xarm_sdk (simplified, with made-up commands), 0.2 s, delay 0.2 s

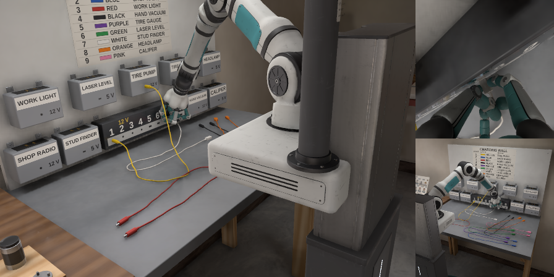R 759 -242 79, 54 0 -84, -84 0 -54, 39, tips 0 28 100, 13 4 144, 16 22 108, -16 22 108, -16 3 145. Base. Camera -286 733 526, 61 -71 -36, -77 -63 -5
arm.set_servo_cartesian([758.8, -241.7, 78.8, -147.4, 0.2, -90.0])
arm.set_gripper_position(208)
arm.move_thumb(0.0, 28.1, 100.3)
arm.move_index(13.0, 3.5, 143.8)
arm.move_middle(16.1, 21.7, 107.9)
arm.move_ring(-16.0, 21.7, 108.0)
arm.move_little(-15.8, 3.4, 144.6)
base.move(0.0, 0.0, 0.0)

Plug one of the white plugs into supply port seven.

arm.set_servo_cartesian([762.8, -241.5, 78.8, -148.0, 0.3, -89.6])
arm.set_gripper_position(206)
arm.move_thumb(0.0, 28.0, 100.4)
arm.move_index(2.2, -0.7, 139.3)
arm.move_middle(16.0, 21.6, 107.7)
arm.move_ring(-16.0, 21.9, 108.8)
arm.move_little(-3.4, -1.0, 139.6)
base.move(-0.1, -0.1, 0.0)
